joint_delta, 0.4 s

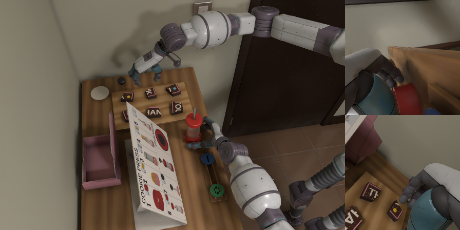R joints 70 62 -46 89 54 -67 17, 789 -525 1048, -1 -15 -99, 100 2 -1, 56, tips 21 20 153, 30 96 154, 6 96 154. L joints 74 17 -91 98 25 -22 -36, 615 -304 886, 75 -43 -50, 50 87 1, 92, tips 21 -1 154, 30 -114 155, 6 -114 155. Torso joints 524. Base. Camera 845 412 2022, -11 -59 -80, -98 18 0

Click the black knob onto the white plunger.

R523444486324486571384501t500500500i500500500m500500500 L497500499497500503500501t500500500i500500500m500500500 T502 B500500500
